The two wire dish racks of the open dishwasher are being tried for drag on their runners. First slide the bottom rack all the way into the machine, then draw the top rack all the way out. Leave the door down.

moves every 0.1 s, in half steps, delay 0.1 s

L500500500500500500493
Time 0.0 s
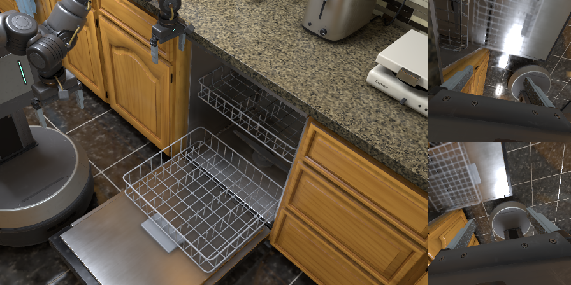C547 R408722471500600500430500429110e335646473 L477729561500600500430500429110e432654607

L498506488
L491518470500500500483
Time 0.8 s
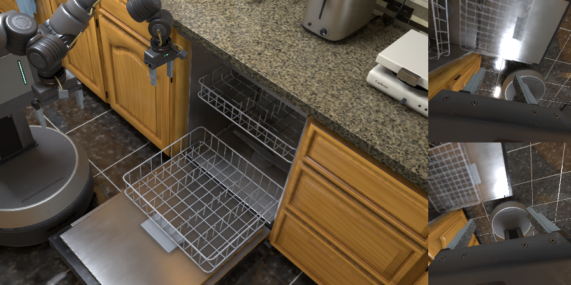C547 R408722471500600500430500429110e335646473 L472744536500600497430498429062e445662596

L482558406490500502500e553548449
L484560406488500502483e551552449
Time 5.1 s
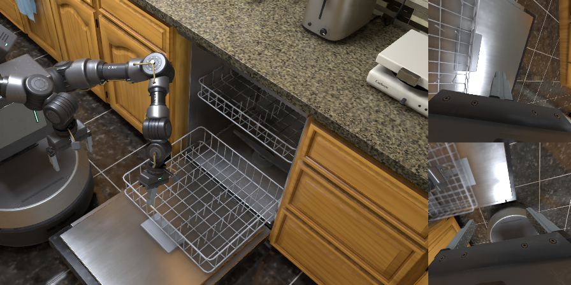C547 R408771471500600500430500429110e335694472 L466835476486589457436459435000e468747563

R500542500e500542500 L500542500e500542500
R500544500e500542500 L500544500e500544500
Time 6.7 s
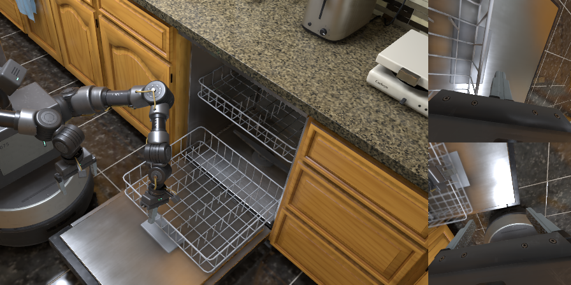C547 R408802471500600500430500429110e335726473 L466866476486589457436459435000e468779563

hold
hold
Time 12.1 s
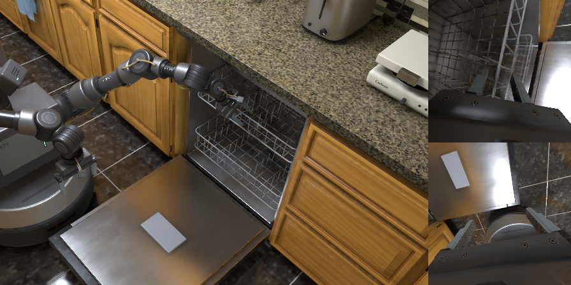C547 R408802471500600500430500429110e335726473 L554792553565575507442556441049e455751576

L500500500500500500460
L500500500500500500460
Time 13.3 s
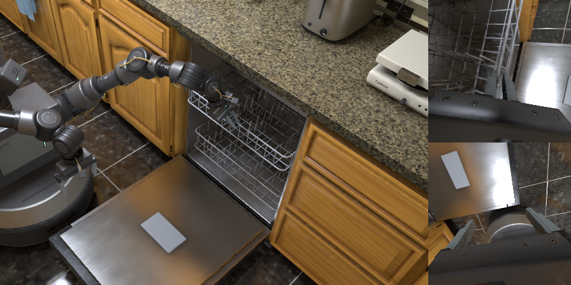C547 R408802471500600500430500429110e335726473 L542792541554584494435537434012e453749575

L420498418480500518500
L420498418480500520500
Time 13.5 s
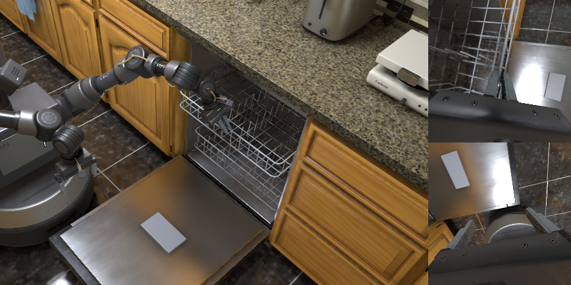C547 R408802471500600500430500429110e335726473 L533792532547587487432526431009e452747574

L420500420482500518500
L420500418484500516500
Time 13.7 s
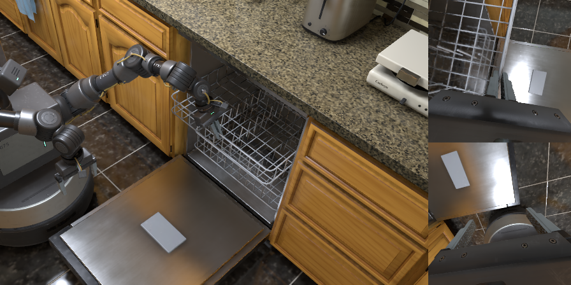C547 R408802471500600500430500429110e335726473 L525791523539590480430514430007e451746574

L420500420484500516500e490488498
L420500420482500518500e490488498
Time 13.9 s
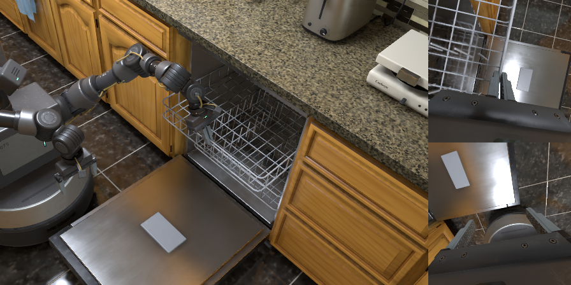C547 R408802471500600500430500429110e335726473 L516791515533591473430504429004e451746574

L420500420484500516500
L418500418482500518500
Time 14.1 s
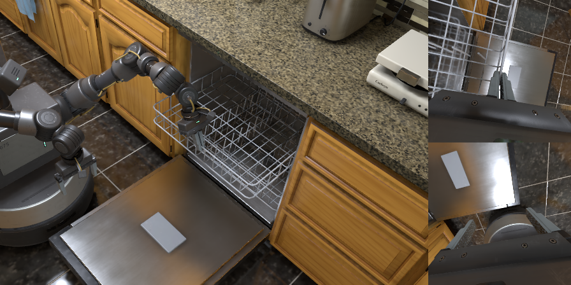C547 R408802471500600500430500429110e335726473 L508791507527591468430496429004e450745575

L418500416478500520500
L420500418476500522500
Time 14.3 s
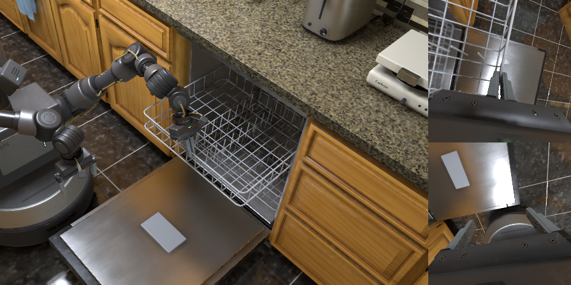C547 R408802471500600500430500429110e335726473 L500791498523590463430489429006e449744574

L422502420476500522500
L430502427478500522500
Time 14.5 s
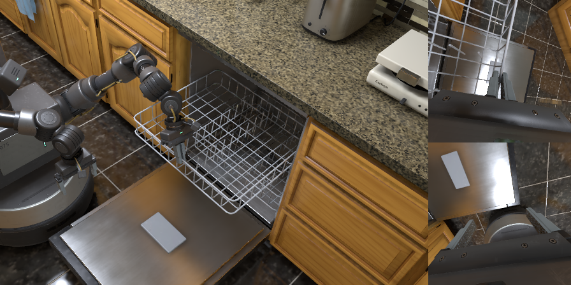C547 R408802471500600500430500429110e335726473 L491791490517589458431480430007e450745573

L445502441482500518500
L459502457484500514500e522526498
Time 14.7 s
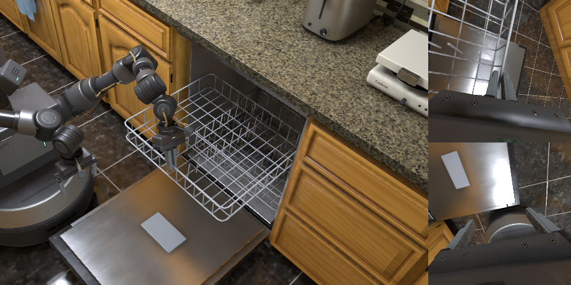C547 R408802471500600500430500429110e335726473 L484791483513587453432473431009e451746571

L469502467486500512500
L477504474488500512500
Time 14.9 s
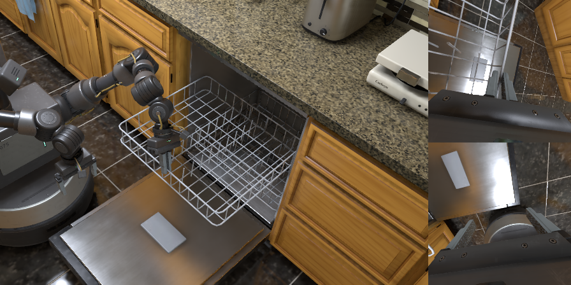C547 R408802471500600500430500429110e335726473 L480791478510586450433468432010e452748570

L486504484
hold
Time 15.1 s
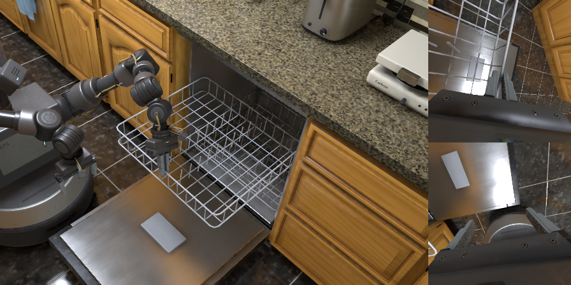C547 R408802471500600500430500429110e335726473 L479791478509586449434467433010e452748569

hold
L494504492494500508540
L498504496
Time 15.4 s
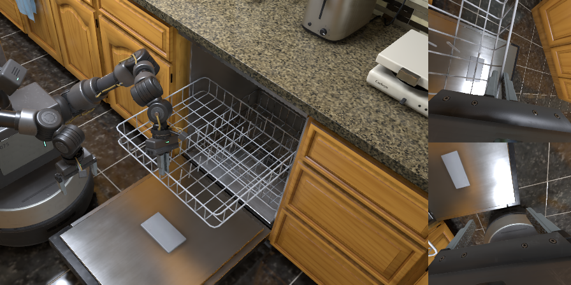C547 R408802471500600500430500429110e335726473 L479791478509586449434467433010e452748570

L500504496
L502500498
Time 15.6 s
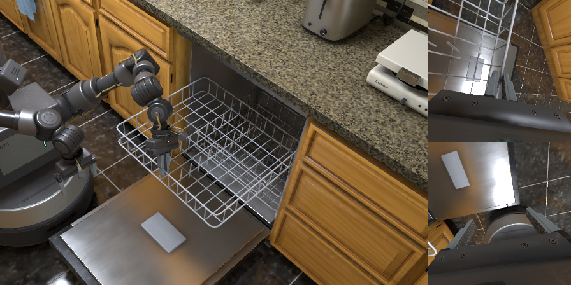C547 R408802471500600500430500429110e335726473 L479791477509586449434467433015e452749570

L508478508494498504500
L510456514494500502519
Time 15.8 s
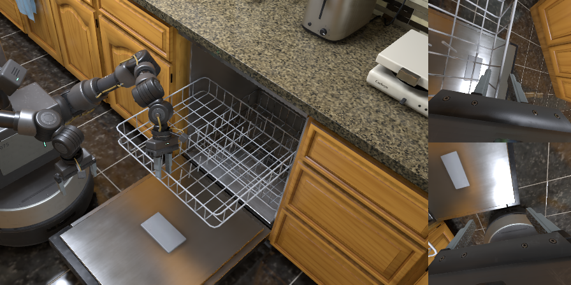C547 R408802471500600500429500429110e334726473 L479792477507585448434464434044e453749570

L512446516494498500500
L512446512494498500521
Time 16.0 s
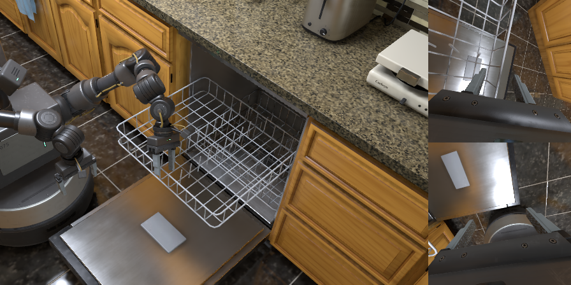C547 R408802471500600500430500429110e335726473 L480787478506584446435462434063e452748571

L510444508490496500500
L506446506488496500527
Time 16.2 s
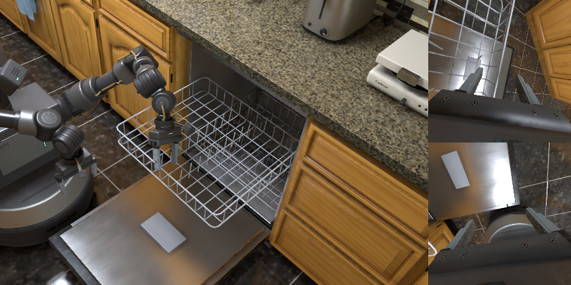C547 R408802471500600500430500429110e335726473 L482782479507583444435461434077e451746572

L504444504486496498500
L502446502486496498511
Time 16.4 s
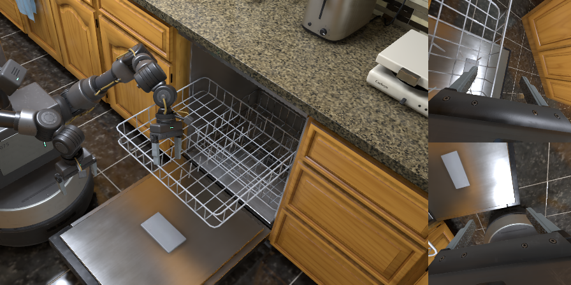C547 R408802471500600500430500429110e335726473 L482776480508580441437458435098e450745573

L502450502484494500500
L502458502486494500500
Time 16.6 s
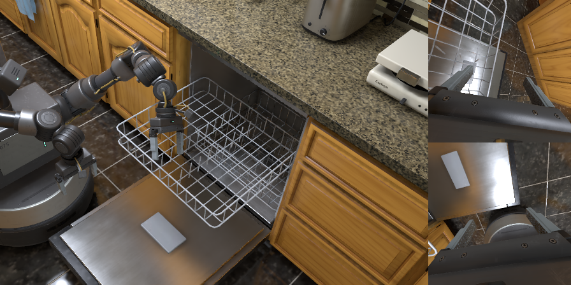C547 R408802471500600500430500429110e335726473 L483770481509577437437455437109e449744575

L500476502492496500500
hold
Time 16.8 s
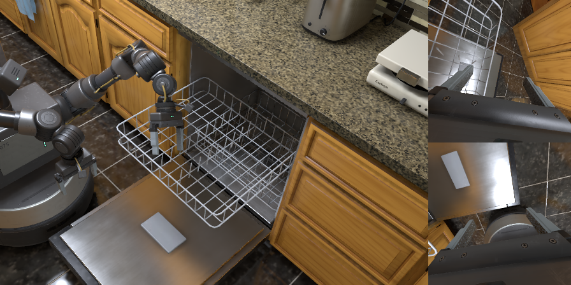C547 R408802471500600500430500429110e335726473 L483766481510573433439451438109e449743577

hold
hold
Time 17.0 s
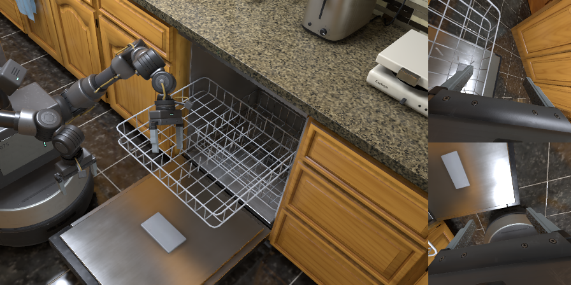C547 R408802471500600500430500429110e335726473 L483764481511573432439451438109e448743577

hold
hold
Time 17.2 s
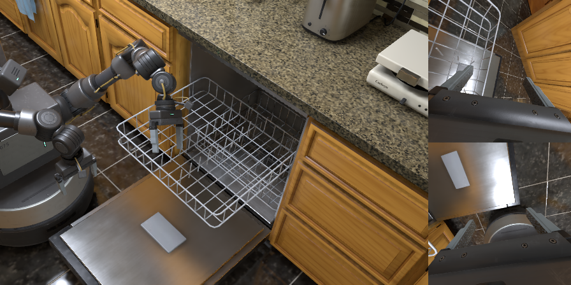C547 R408802471500600500430500429110e335726473 L483764481511573432439451438109e449743578

hold
hold
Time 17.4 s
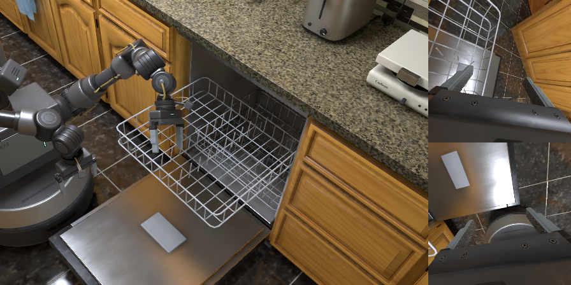C547 R408802471500600500430500429110e335726473 L483764481511573432439451438109e449743578

hold
hold
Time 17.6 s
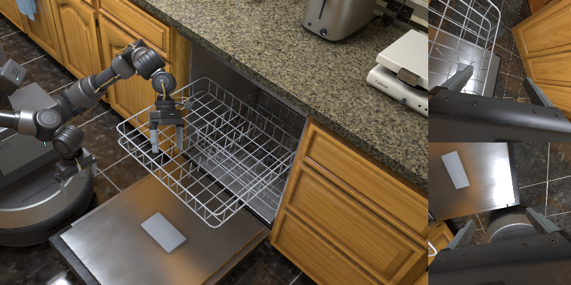C547 R408802471500600500430500429110e335726473 L483764481511573432439451438109e449743578

done
